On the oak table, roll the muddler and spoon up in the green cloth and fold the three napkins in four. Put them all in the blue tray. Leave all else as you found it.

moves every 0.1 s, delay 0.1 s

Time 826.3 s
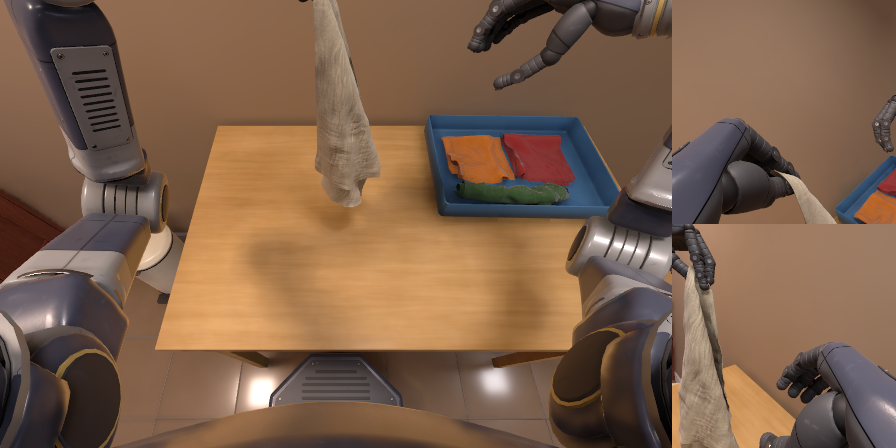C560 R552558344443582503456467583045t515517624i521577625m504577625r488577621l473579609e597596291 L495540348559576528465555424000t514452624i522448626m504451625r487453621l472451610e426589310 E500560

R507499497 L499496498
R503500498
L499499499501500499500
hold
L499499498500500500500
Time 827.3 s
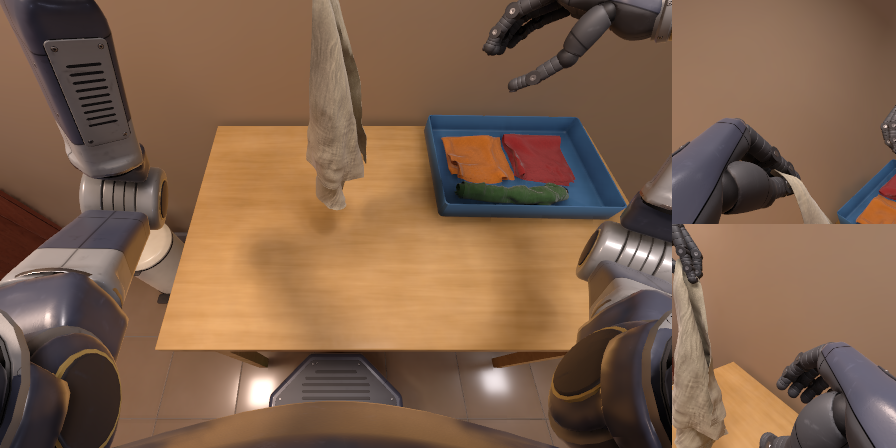C560 R556558344441581501459469586045t515517624i521577625m504577625r488577621l473579609e599596289 L495538348560575529466556425000t514452624i522448626m504451625r487453621l472451610e426588310 E500560

hold
hold
hold
hold
hold
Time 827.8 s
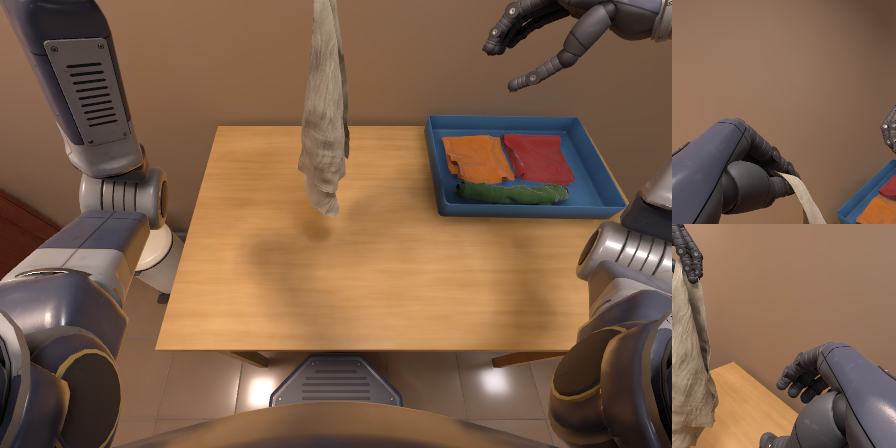C560 R556558344441581501459469586045t515517624i521577625m504577625r488577621l473579609e599596289 L495538348560575528466556425000t514452624i522448626m504451625r487453621l472451610e426588310 E500560

hold
hold
hold
hold
hold
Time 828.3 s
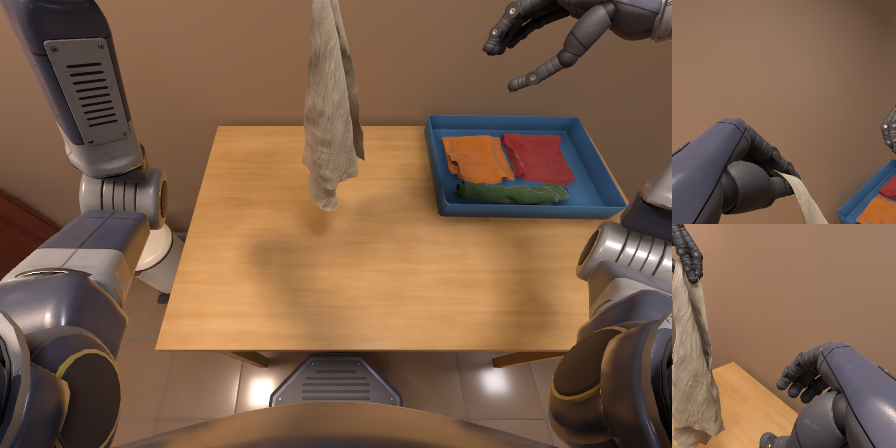C560 R556558344441581501459469586045t515517624i521577625m504577625r488577621l473579609e599596289 L495538348560575529466556425000t514452624i522448626m504451625r487453621l472451610e426588310 E500560

hold
hold
hold
hold
hold
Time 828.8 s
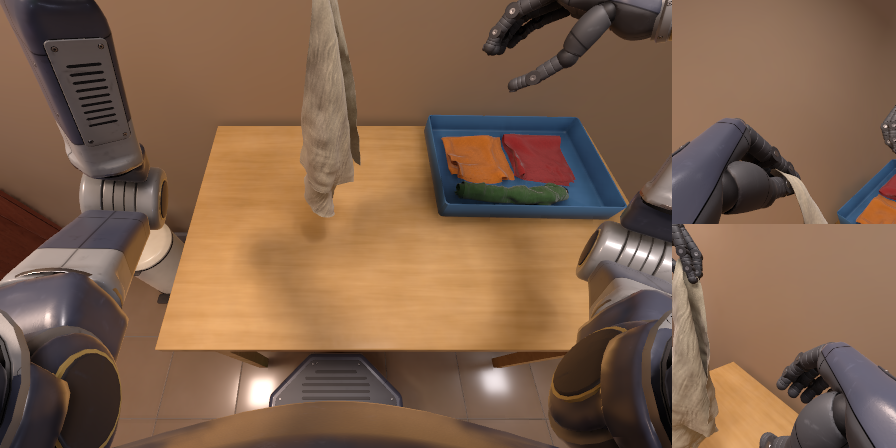C560 R556558344441581501459469586045t515517624i521577625m504577625r488577621l473579609e599596289 L495538348560575529466556425000t514452624i522448626m504451625r487453621l472451610e426588310 E500560

hold
hold
hold
hold
hold
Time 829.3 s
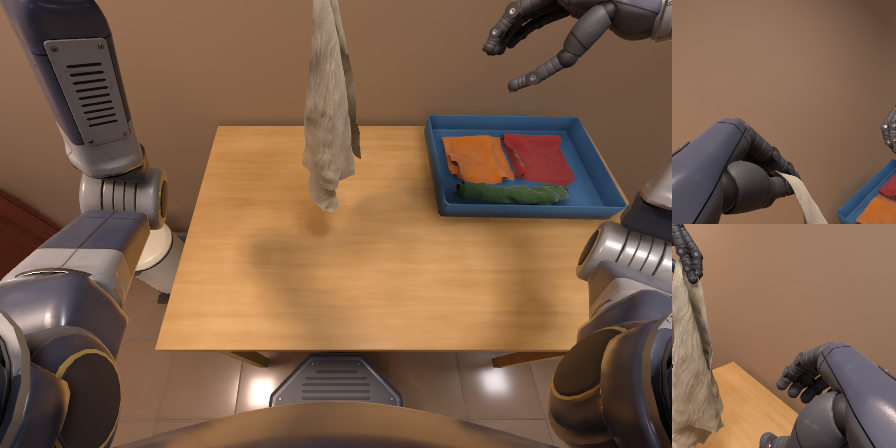C560 R556558344441581501459469586045t515517624i521577625m504577625r488577621l473579609e599596289 L495538348560575529466556425000t514452624i522448626m504451625r487453621l472451610e426588310 E500560

hold
hold
hold
hold
hold
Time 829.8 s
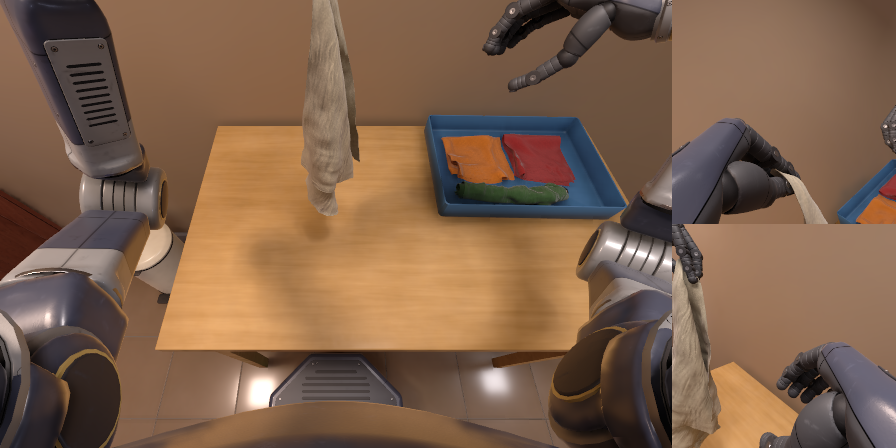C560 R556558344441581501459469586045t515517624i521577625m504577625r488577621l473579609e599596289 L495538348560575529466556425000t514452624i522448626m504451625r487453621l472451610e426588310 E500560

hold
hold
hold
hold
hold
